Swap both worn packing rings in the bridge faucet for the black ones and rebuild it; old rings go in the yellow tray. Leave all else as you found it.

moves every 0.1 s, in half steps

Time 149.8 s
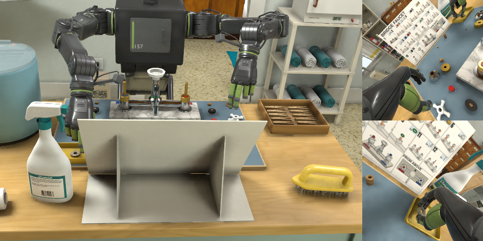C530 R446673506500600500509500400018t514530624i524562625m506564626r490543556l478542551e413625601 L555657558500600500525500597051t515486625i524420626m506420625r490460566l479461560e598620647

R499526503
R499516503t500513496
R497510503i499496499
hold
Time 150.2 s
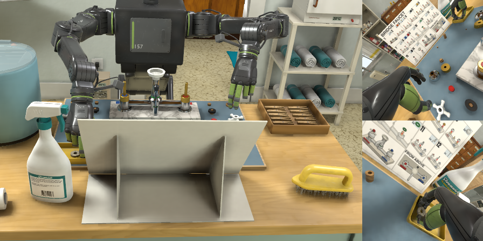C530 R446677506500600500509500400018t514530624i524561625m506564625r490543556l478542551e413627601 L555657558500600500525500597051t515486625i524420626m506420625r490460566l479461560e598620647

hold
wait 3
R501498504
hold
R499498504
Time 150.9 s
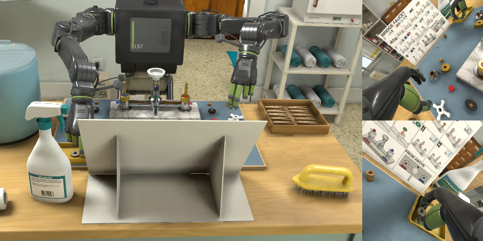C530 R446677506500600500509500400018t514530624i524561625m506564625r490543556l478542551e412627601 L555657558500600500525500597051t515486625i524420626m506420625r490460566l479461560e598620647

hold
R497498503501500497500
Rt500510497i499497499m500493497 L496496506t500499500i500501500
R499498503500500500500t500504499i500499499m500497499 L487492517t500492499i499504499m500503499l500500499
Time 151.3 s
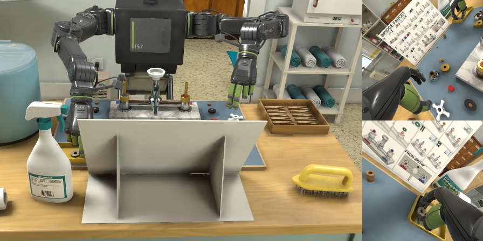C530 R446677506501600500510500400018t514530624i524561625m506564625r490543556l478542551e412627601 L555657558500600500525500597051t515486625i524420626m506420625r490460566l479461560e598620647

R499494503t500499500i500501500m500501500 L474488534t500497500i500503500m500503500l501500500
R499488503t500497500i500504500m500504500 L459494559t500490498i499505499m500505499r500500499l500500499
R499480503t500495500i500505500m500505500 L448508575t500501500i500500501m500500501r500500501l500500501
R499468504t501494500i500508500m500506500r500498503l501498502 L446528576m500500501
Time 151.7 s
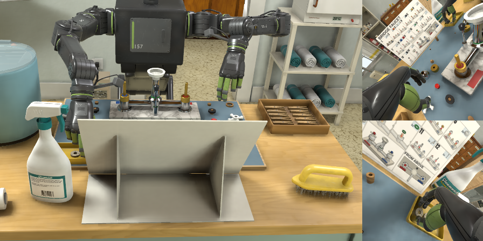C530 R446674506500600500510500400026t514526624i524565625m506568625r490543556l478542551e413626601 L546658571500600500525500597040t515479624i523424625m506424625r490460566l478461559e601620652

R498460507t501496500m500503500r500499503l500499503 L453544565m500499501r500500501
R496464527500496500500t501499500r500498506l501498506e468466511 L468550543e506510511
R493476553500492500500i500501500r500499503l500499504 L484542520i500501499
R489480578500490500500 L494522506
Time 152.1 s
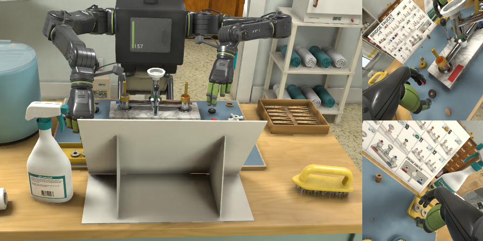C530 R445668514500600500513500401032t515523624i524571625m506571625r490541562l478540556e405619603 L540668578500600500525500597044t515482624i523424626m506423626r490460566l478461560e603623654

R490482594500486500500r500500502l500500502
R491482603499484498500r500500503 L499498503
R491486603502484499500 L499498503
R490492601502484499500r500500502l500500502
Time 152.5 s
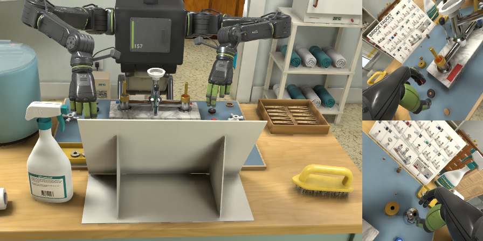C530 R443665535500600499524499403032t515524624i524571625m506571625r490541564l478540558e386613613 L540668579500600500525500597044t515482624i523424625m506423626r490460566l478461560e603623654

R490494601502484499500r500500502e435488550
R490498601502484499500
R491500603502484499500r500499501
R490504601502484499500
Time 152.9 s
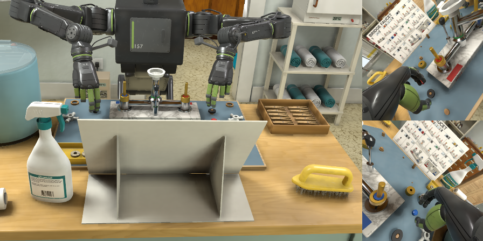C530 R441665554501600500534499406032t515524624i524571625m506571625r490541566l478540560e372612624 L540668579500600500525500597044t515482624i523424625m506423626r490460566l478461560e603623654

R491506592501484502500
R493510572501486502500
R496512550502490499500
R498508526
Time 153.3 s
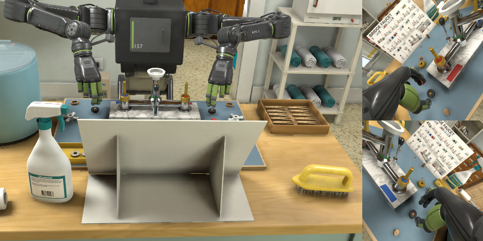C530 R440668570500600500543500410032t515524624i524571625m506571625r490540566l478540560e363615632 L540668579500600500525500597044t515482624i523424625m506423626r490460566l478461560e603623654

R499502511e499494504
Re503492501
R501496502
R501500502t500494500i500506500m500506500 L501500502
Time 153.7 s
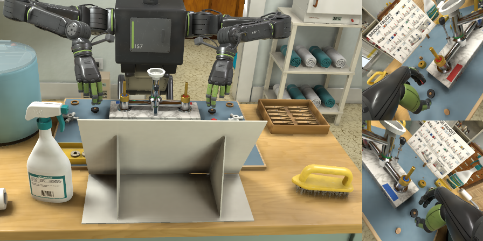C530 R440668570500600500543500410032t515524624i524571625m506571625r490540566l478540560e363614632 L540668579500600500525500597044t515482624i523424625m506423626r490460566l478461560e603623654

R501516504 L501516502
R503532503 L501532504
R503536503 L501536504
R501530504 L501530502
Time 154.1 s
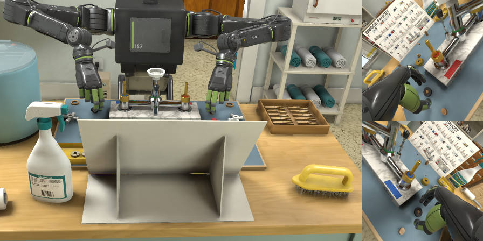C530 R440674571500600500543500410043t515518624i524576625m506576625r490540566l478540560e363616631 L540674579500600500525500597044t515482624i523424625m506423626r490460566l478461560e603626654

R501520502 L499520503
R499512503 L499512504
L499506503
hold
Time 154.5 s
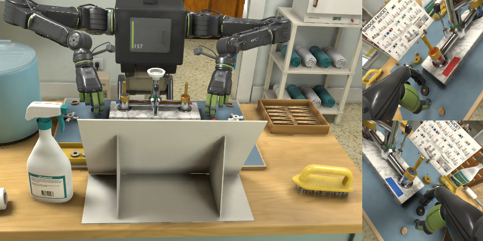C530 R440677571500600500543500410044t515518624i524576625m506576625r490540566l478540560e363618631 L540678579500600500525500597044t515482624i523424625m506423626r490460566l478461560e603627654

R500498500
hold
Rt500506500i500495500m500494500 Lt500494500i500505500m500507499
R501500502t500512500i500489500m500488500 Lt500488500i500511500m500513499
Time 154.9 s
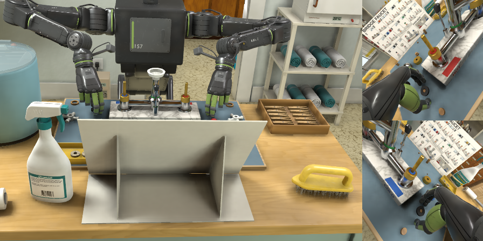C530 R440677571500600500543500410039t515520624i524574625m506574625r490540566l478540560e363618631 L540678579500600500525500597038t515480624i524427625m506427625r490460566l478461560e603627654

Rt500512500i500489500m500488500 L501498502i500511500
Rt500510500i500489500 L501500502t500490500i500510500m500510500
Rt501507498i499497499m500496498r500500499l501500499 Lt500493498i500503499m500503499r500500499l501500499
Rt502518494i499493498m500491496r500500497l501500498 Lt502481494i499508498m500508497r500500497l501500497
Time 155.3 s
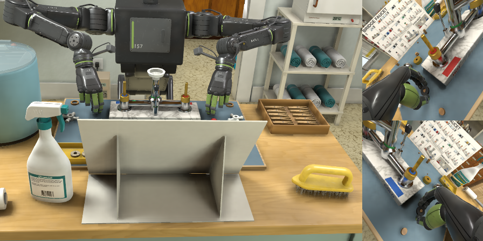C530 R440677571500600500543500410020t515529624i524565625m506565625r490540566l479540559e363618631 L540678579500600500525500597020t515471624i524435625m506436625r490460566l479461560e603627654

Rt503527489i498489496m499486494l501500497 Lt503470487i498513495m499513493
Ri498487496r500500497 L499498503t504470487i498515495m499514494r500500497l501500497
Rt502527489i498485495m499485494r500500497l501500498 L498496501t504469486i497517494m499515493r500500497l501500497
R501494502t502527489m500485494r500500497l500500498 L498492501t503470487r500500497
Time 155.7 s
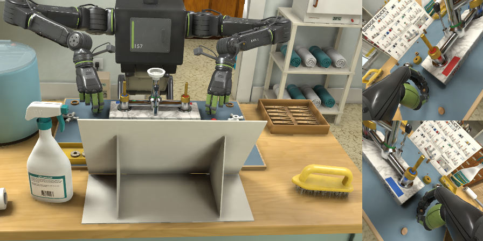C530 R440677571500600500543500410017t516532623i524564625m505563625r490540562l479540556e363618631 L540678579500600500525500597016t516468623i524436625m505437624r490460562l479461556e603627654

R500488500r500500497l500500498 L498488501r500500497l500500498
R501480502r500500497l500500498 L498478501t503472488m501514494r500500497l500500498
R499470503 L500470500t502473489i498515495m501512495l500500498
R499462503t502525490i497488496m500487494r500501497l500501498 L501460502t502474490i498514496r500499497l500499498
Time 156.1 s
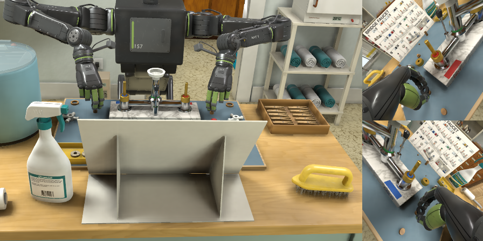C530 R440674571501600500543500410017t515532623i525563625m506563625r491540559l479540554e363617631 L540674579500600500525500597017t516469624i523436625m505438624r491460559l479461553e603626654

R501454502 L499454503t501476491i498513496m500511496e496476501
R504438501t502523491i497489496m500488495l500501498 L494440502t501477492l500499499
R511426501r499501499e513466502 L489428499t501479492i498512496m500510496r499499499l500499499
R527416499t501522492l500501499e527454493 L475418494t501480493
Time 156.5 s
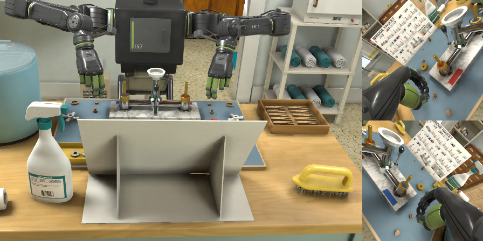C530 R442659570500600500543500410017t515531624i523564625m506563625r490541557l479541552e364612632 L538660578500600500525500597017t516469624i524436625m505437625r490459557l479459552e602621653

R547414496r499502499l500501499 L454414490t501481493i498511496r499499499l500499499
R568426494 L435424482r500499499l500499499
R580444492 L423444480
R571470492 L431470484t501479492i498512496r500499499
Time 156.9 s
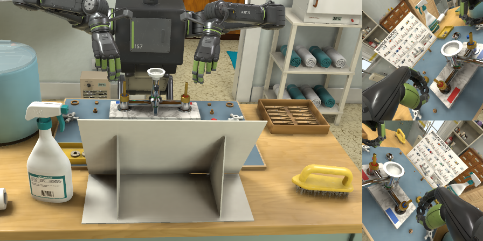C530 R457645569500600500543500410017t515531624i523564625m506563625r490543556l478542551e375602626 L524646574500600500525500597017t516469624i524436625m505437625r490458556l478458551e593612644

R554490496 L449490488t501477492i498513496m501511495
R528500501 L473500495t501477491e482488485
Lm500512495
hold
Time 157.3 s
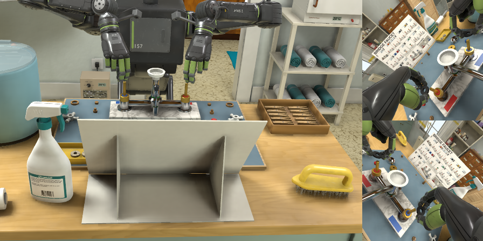C530 R462645568500600500543500410017t515531624i523564625m506563625r490543556l478542551e381599623 L519646573500600500525500597017t515469624i524436625m506437625r490457556l478458551e588609639

R499498503
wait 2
R500498500
L501498502t501478492m501511495
hold
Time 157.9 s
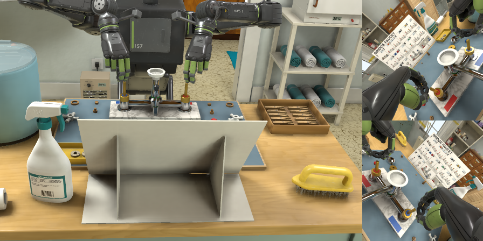C530 R462646568500600500543500410017t515531624i523564625m506563625r490543556l478542551e381600623 L519646573500600500525500597017t515468623i524436625m505437625r490457556l478458551e588609640

hold
R509500508 L489500506
R515502514 L480504511
R515506514 L480506511t501479492i498512496
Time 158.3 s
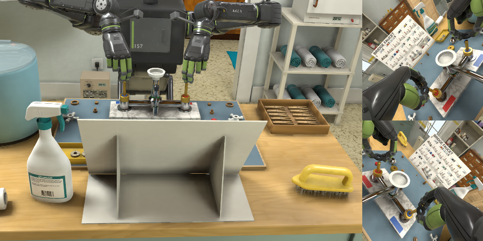C530 R463646569500600500543500410017t515531624i523564625m506563625r490543556l478542551e382599622 L518646573500600500525500597017t515469624i524436625m506437625r490457556l478458551e588608639

R512508511 L486506507
R506508504t500523491 L492506503
R499506498 L499506498
R496508495 L503508497
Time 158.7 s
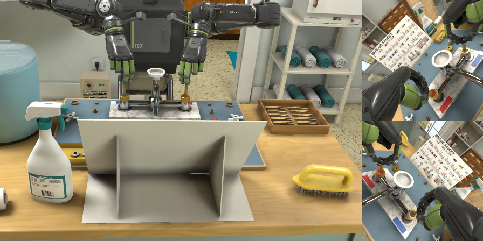C530 R465648570500600500543500410017t514531624i523564625m506563625r490543556l478542551e383599622 L516648574500600500525500597017t515469624i524436625m506437625r490457556l478458551e587609638

R496508495e501498502 L503508497
R497508499e501498502 L502508499
R499508504 L501508502
R499524504 L499522503
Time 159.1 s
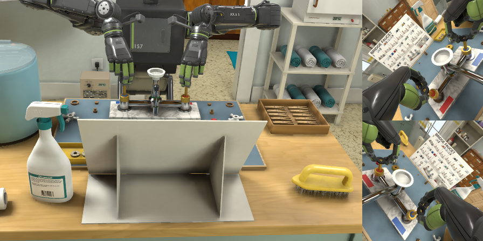C530 R465650569500600500543500410017t513531623i523563624m506564625r490543556l478542551e383599622 L516650573500600500525500597017t515469624i524436625m506437625r490457556l478458551e587610638

R501538502 L499536503
R501540502 L499540503
R499534504 L499534503
R499524504 L499524503t502478492
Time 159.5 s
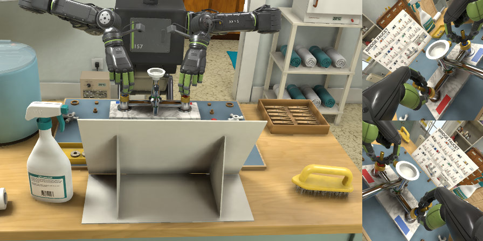C530 R465658570500600500543500410017t513531623i523563624m506564625r490543556l478542551e382603620 L516658573500600500525500597017t515469624i524436625m506437625r490457556l478458551e588614637

R499514503 L501516502
hold
hold
Rt503523492
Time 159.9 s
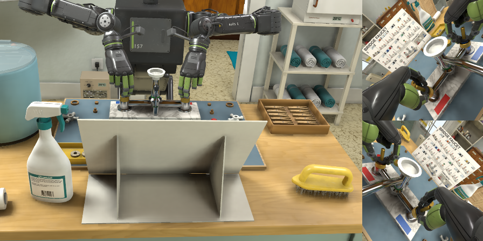C530 R465660570500600500543500410017t513531623i523563624m506564625r490543556l478542551e382603620 L516660573500600500525500597017t515469624i524436625m506437624r490457556l478458551e588615637

Rt502518494i499492498m500490496 Lt502483495i498510497m500508497
Rt501506499i500497500m500497499 Lt501494498i499503499m500503499
R501498502t500499500i500501500m500501500 L501498502t500501500i500499500m500499500
R501488502t499497500i500503500m500503500 L499490503t500503500i500497500m500497500
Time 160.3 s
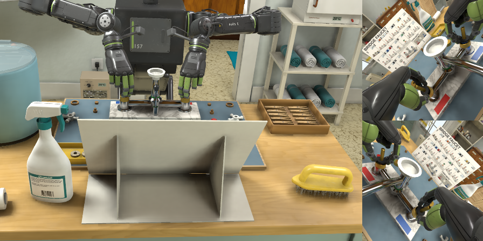C530 R465660570500600500543500410020t514529624i524564625m506565625r490543556l478542551e382603620 L516660573500600500525500597020t515471624i524435625m506436624r490457556l478458551e588615637

R501476502t499496499i499505499m500506500 L499478503t499504500i500495500m500495500e497484503
R499462503t500484500i500517500m500516500r500500503l500498504 L499462503t500515500i500484500m500484500r500501504l500501504
R499452503t501485500m500514500r500499504l500499503 L501450502i500487500r500501503l500501503
R499440503t502490501i500509501m501509500r500498507l501498506 L499438503t500510500m500490501r500502507l501502506
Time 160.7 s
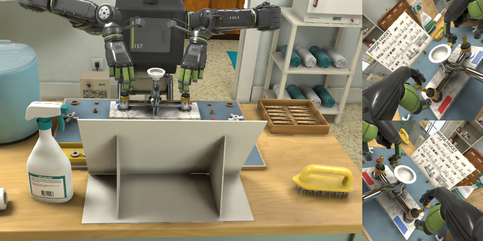C530 R465652570500600500543500410049t514515624i524580625m506579625r490542559l478540554e382601621 L516652573500600500525500597048t515484624i524421625m506422625r490458559l478459554e588611637

R499432498500502500500r500499504l501500503 L501432497r500501504l500500503
R495448474500504500500r500501504l500500503e514482504 L511448475l500500503
R490474446500504500500r500500502l500500502 L521474450r500500502l500500502
R484508423500506500500r500500502 L530506426r500500502e487510481
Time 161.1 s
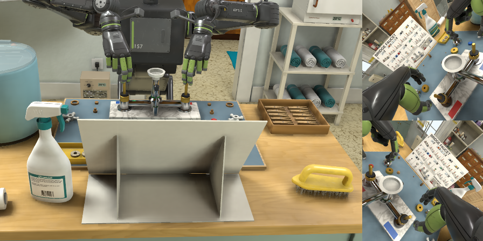C530 R464643564500600500541500409050t515514625i523579625m507580625r490542564l478540557e385598621 L518643568500600500525500597050t515486624i524420625m506421625r490459563l478460557e585609636

R483532413500506500500 L535532416r500500502e488522477
R482554417498506501500r500500501l501500501 L534554421r500500502l501500501e489534474
R484568429498506501500r500499501 L530566433e489538474
R488578447498506501500 L522576448e493538479
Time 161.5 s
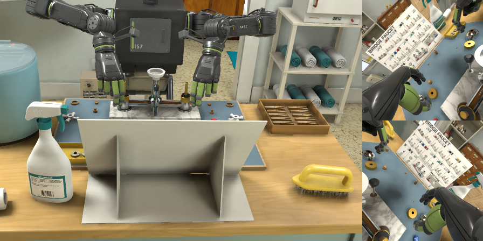C530 R460656544500600501537501407050t515514625i523579625m507580625r490541565l479540559e389605615 L526656549500600501525499597050t515486624i524420625m506421625r490459565l479460559e582615631

R490580463498506501500r500499501l500499501 L516580465r500500501l500501501e496540482
R494568481 L509568482e501534489
R498546494 L502546495e503522497
R501522502500502500500 L500522500
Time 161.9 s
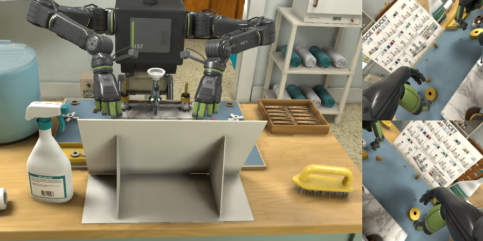C530 R459668540500600500535500406050t515514625i523579625m507580625r490540566l479539560e391611611 L528668545500600500525500597050t515486624i524420625m506421625r490459566l478461559e582621629

hold
hold
hold
hold
R501520502 L501520504
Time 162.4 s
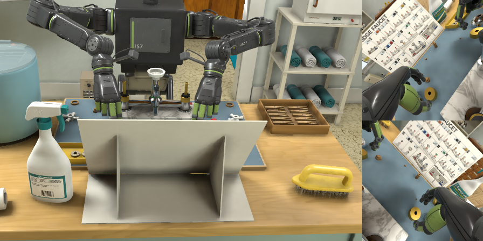C530 R459669540500600500534500406050t515514625i523579625m507580625r490540566l478539560e391611611 L528670545500600500525500597050t515486624i524420625m506421625r490459566l478461559e582622629

R501540502 L501540504
R501542502 L503540503
R501526502 L501524502
L499510503
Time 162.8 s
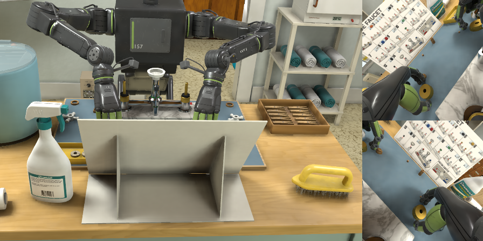C530 R459677540500600501534501406050t515514625i523579625m507580625r490540566l478539560e391614610 L528677546500600500525500597050t515486624i524420625m506421625r490459566l478461559e583625629

R499500504
hold
hold
R500498500t500506500i500494500m500494500 Lt500494500i499506500m500506500
R500500500t500512500i500488500m500488500 L501500502t500488500i499512500m500512500
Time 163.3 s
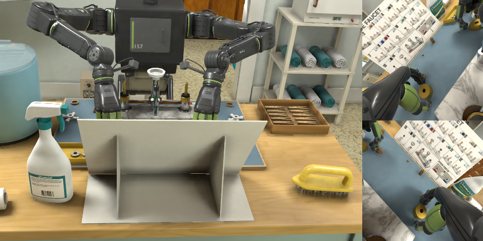C530 R459677540500600501534501406050t515515625i523579625m507580625r490540566l478539560e391614610 L528678546500600500525500597050t515486624i524420625m506421625r490459566l478461559e583625628

Rt500512500i500488500m500488500 Li500512500m500512500
Rt500503499i500498499m500498499 Lt500491500i500506500m500505500
Rt501513497i499496499m499496498r500501498l500501498 Lt501496499i500501499m500503498
Rt502526492i499489497m499490496r500500497l501500497 Lt502482496i499507498m499509496r500500498l501499498
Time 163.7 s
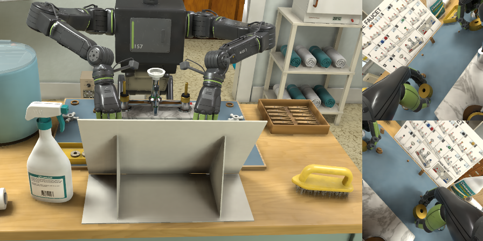C530 R459677540500600501534501406034t515522624i524571625m506572625r490540566l478539560e391615610 L528678546500600500525500597034t515478625i524429625m506429626r490459566l478461559e583625628

Rt503533488i498484495m499485494 Lt503470490i498514496m499515494r500500497
R499494503i498483495r500500497l501501497 L499494503t503467488i498516496m499517494l501500497
R499486503t503532488i498480494m500482494r500500497l501501497 L499484503t503467487i498517495m500519493r500500497l500500497
R501474502m500483494 L499472503t503467488i498518495r500500497
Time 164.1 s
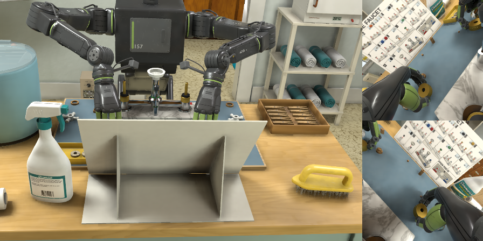C530 R459677540500600501534501406031t515525624i524571625m506571624r490540562l479540556e391614610 L528677546500600500525500597031t516476624i524430625m506430625r490460563l479461556e583625629

R501458502r500500497l500500498 L499458503l500500498
R499446504499498498500t504533488l500500498 L499446503r500500497l501499498
R498436507498486501500 L501448502500486500500e489468499
R499428511500474500500t504532488i497482495r500501498l500501498 L499454504500472500500t502469489i498515496m499517494r500499497l500499498
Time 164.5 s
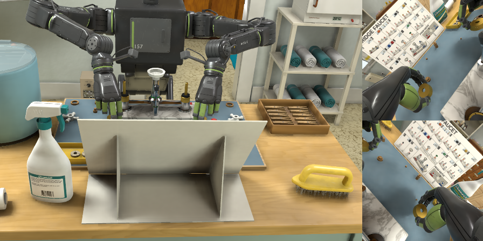C530 R459666541500600500538500407031t515524624i524570625m506570625r490540559l479540553e390611612 L528668546500600500521500598031t515476624i524431625m507430625r490460560l479460554e582621629

R501422523500470500500 L497452510499466498500
R502420537500468500500 L495450516500464500500t502470490r500499498l500500498
R506426555500468500500t504531489m500485495r500501499l500501499e480480522 L491448524500464500500t502471490i497514496m499517494r500499498l500499498
R508436565500468500500e476482523 L491450530500464500500t502472491m499516494
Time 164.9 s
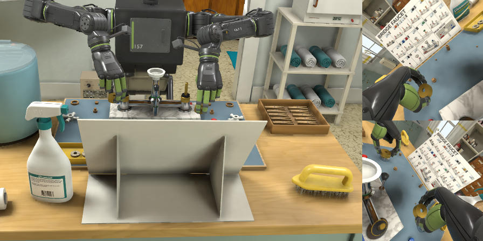C530 R460650548500600500558500419031t515524624i524570625m506570625r490541557l478541552e386607615 L527658549500600500495500600031t515476624i524431625m506430625r490459557l479459552e580613629

R508450573500468500500e474490522 L490454537500464500500r499499499
R506466574502468499500r499501499e473496520 L488458540500466500500
R505484558502474499500 L490470537499472498500
R509494537500478500500e488526496 L491476530500476500500
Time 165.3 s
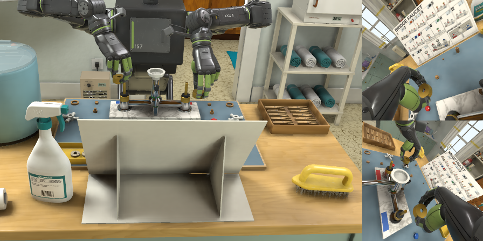C530 R461643562500600499575500434031t515524624i524570625m507570625r490542556l478542551e381606620 L525649556500600499471501596031t515476624i523431625m506430625r490458556l478458551e577606630

R507502525502480499500t503530490i498483496r500501499e495570472 L493482528502478499500
R501502515502486499500e497576472 L491480535502476499500
Ri498483495e499542485 L488480544502470499500
R497498503t503529490m499486495 L487480553500466500500
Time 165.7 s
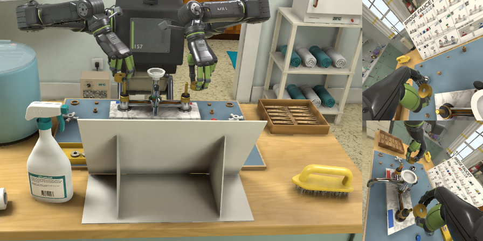C530 R462643565500600500581500441031t515524624i524570626m507570625r490543556l478542551e379618615 L523646562500600500456500590031t515476624i523431625m506430625r490458556l478458551e574601631

L485482556500466500500
L487486549500466500500
Rt503528491i497484496 L487494542502464499500e470472500
L490498533502464499500e466464505
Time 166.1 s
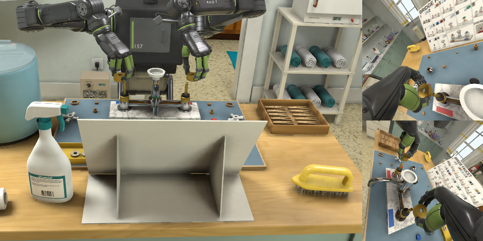C530 R462643565500600500581500441031t515524624i524570625m506570625r490543556l478542551e379618616 L520643574500600499432501573031t515476624i523431625m506430625r490458556l478458551e569596631

L493502523500464500500e464464506
L497502516500474500500e474476505
Le488490502
hold
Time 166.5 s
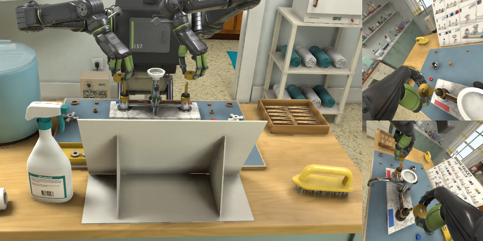C530 R461643565500600500581500441031t515524624i523570626m506570625r490543556l478542551e379618615 L518644577501600499419501559031t515476624i523431625m506430625r490458556l478458551e563591632

hold
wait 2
R501496504
R503496503
hold
